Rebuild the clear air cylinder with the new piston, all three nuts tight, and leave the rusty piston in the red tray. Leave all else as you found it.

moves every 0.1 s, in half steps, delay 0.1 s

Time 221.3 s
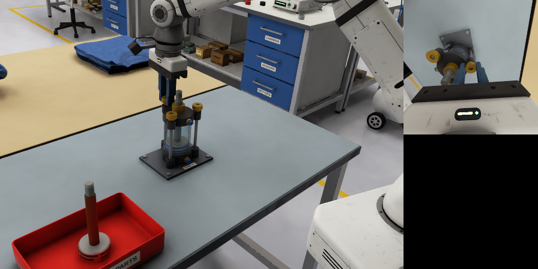C530 R485615487499600500462500592025e561525445

R500500500500626500500
R500500500500626500500
R500500500500626500500
R500500500500626500500
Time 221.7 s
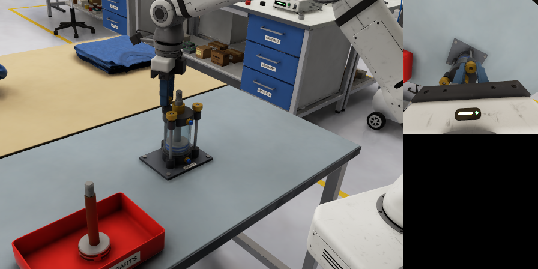C530 R485615487500600500558500582025e561525445

R500500500501626498500
R499500502501626498500
R499500502501626498500
R499500502501626498500
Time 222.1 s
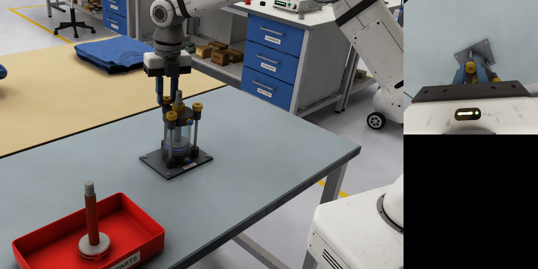C530 R485615487500600500599500517025e561525445

R500500500501626498500
R500500500501626498500
R500500500500626500500
R500500500500626500500
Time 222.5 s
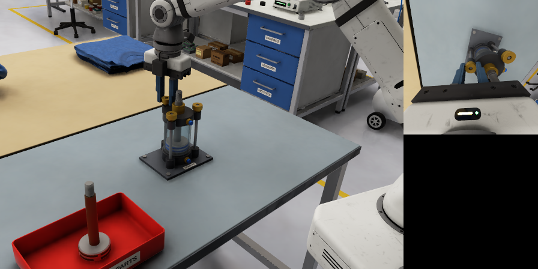C530 R485615487500600500574500433025e561525445

R500500500500626500500
R500500500500626500500
R500500500500618500510
R500500500500578500507
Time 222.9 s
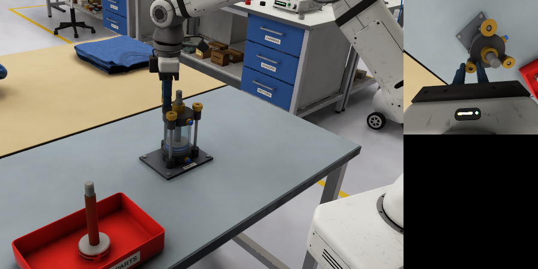C530 R485615487499600500485500401025e561525445

hold
hold
R500500500500492500500
R500500500500450500500
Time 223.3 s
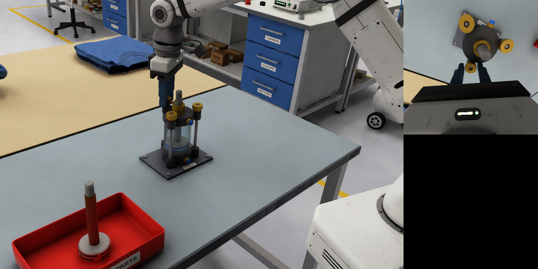C530 R485615487499600500472500404032e561525445

R500500500500404500500
R500500500500380500500
R500498500500374500500
R500498500500374500500
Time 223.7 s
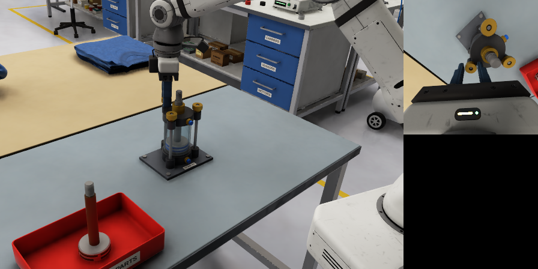C530 R485616487500600500537500407032e561525445

R501498498500374500500
R501500498500374500500
R500500500500374500500
R502500501500374500500
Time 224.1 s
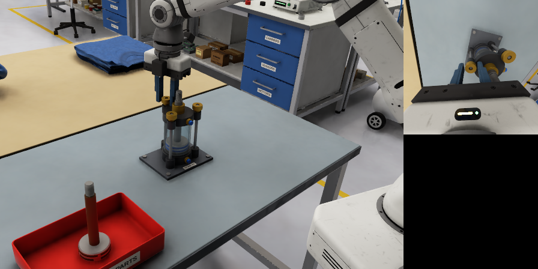C530 R485615487500600500596500471032e561525444

R502500501500374500500
R500500500500374500500
R500500500498374499500
R500500500498374499500
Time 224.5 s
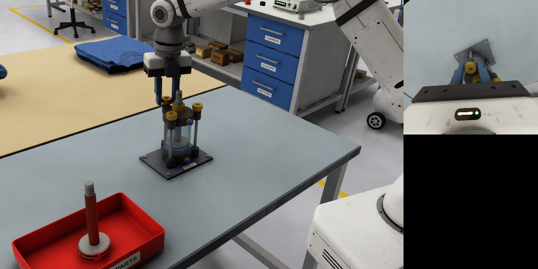C530 R485615487499600500582500557032e561525445

R500498500500374500500
R500498500500374500500
R501500498500374500500
R500500500500374500500
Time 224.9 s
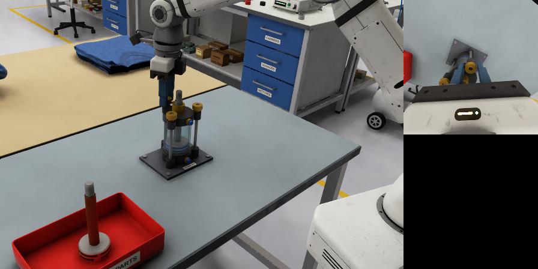C530 R485615487500600500495500600032e561525445

R500500500500374500500
R500498500500374500500
R500500500500374500500
R500500500500374500500
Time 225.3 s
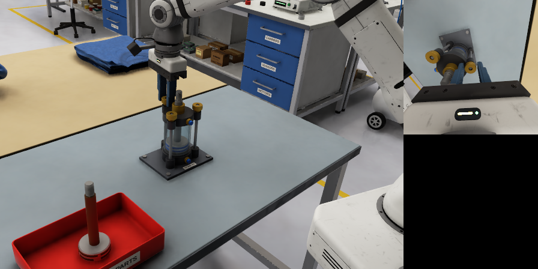C530 R485615487500600500426500567032e561525445

R501500498500374500500
R501500498499374502500
R500498500499382502500
R500498500500424500500
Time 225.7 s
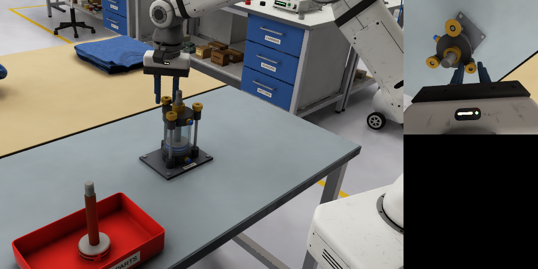C530 R485616487500600500401500484032e561525445

R500500500500470500500
hold
hold
R500498500500500500468
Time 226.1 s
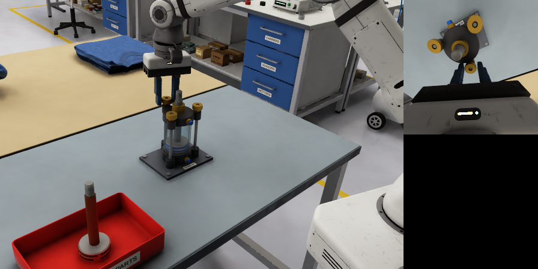C530 R485615487500600500408500461032e561525445

hold
hold
hold
R500500500
